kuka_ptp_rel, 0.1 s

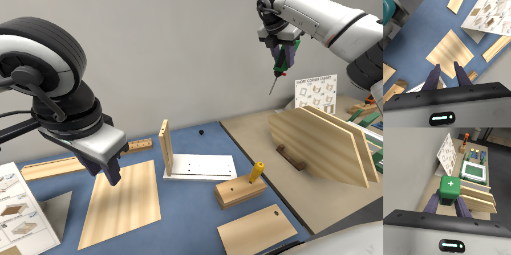R joints 115 41 -93 55 -130 108 -102, 581 -559 442, 12 -70 -70, -99 -17 0, 42. L joints 119 29 -96 117 -72 96 49, 370 121 286, 13 18 -97, 58 78 23, 44. Torso joints 388. Base. Camera 151 -26 567, 73 -23 -64, -30 -95 0

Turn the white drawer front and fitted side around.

R: PTP_REL {A1 0.03, A2 0.07, A3 0.01, A4 0.12, A5 0.00, A6 0.04, A7 0.02}
R: GRIP(31.7)
L: PTP_REL {A1 -0.52, A2 -2.20, A3 0.42, A4 -3.48, A5 -1.13, A6 -1.34, A7 0.90}
